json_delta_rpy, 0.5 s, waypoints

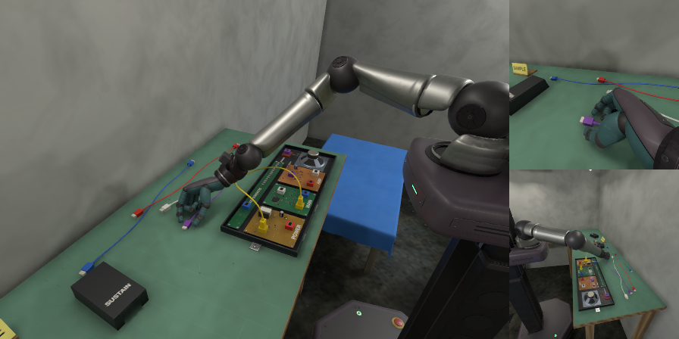R 665 94 14, 4 69 -72, 100 -6 0, 16, tips 15 25 124, 15 69 125, 6 44 74, -10 40 66, -21 39 60. Base. Camera 362 635 557, 19 -82 -53, -97 -25 4

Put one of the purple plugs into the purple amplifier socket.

{"arm": {"position": {"x": 0.1, "y": -0.1, "z": -0.9}, "rotation": {"roll": -0.1, "pitch": 0.0, "yaw": 0.0}, "grip": 0.08, "thumb": {"thumb_x": -0.6, "thumb_y": 5.9, "thumb_z": 0.1}, "index": {"index_x": 0.1, "index_y": -6.6, "index_z": 0.3}, "middle": {"middle_x": 0.0, "middle_y": 0.1, "middle_z": -0.1}, "ring": {"ring_x": 0.0, "ring_y": 0.0, "ring_z": -0.3}, "little": {"little_x": -0.6, "little_y": 0.1, "little_z": -0.5}}, "base": {"forward": 0.1, "left": 0.1, "turn_left": 0.0}}
